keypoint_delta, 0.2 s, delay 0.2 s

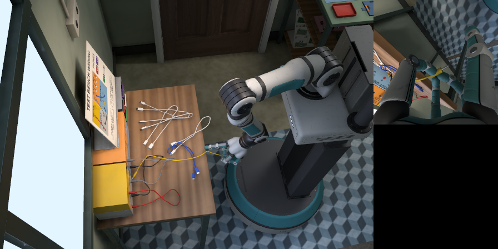R 169 1594 736, -53 84 -6, 12 1 -99, 7, tips 0 -11 132, 89 -29 146, 7 10 132, -7 10 132, -98 -32 141. Base. Camera 2360, 0 87 50, 100 0 0

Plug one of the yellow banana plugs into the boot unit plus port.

R522579504462468485461468499t500510493i500500500m494491491r506490491l498500499 B500500500
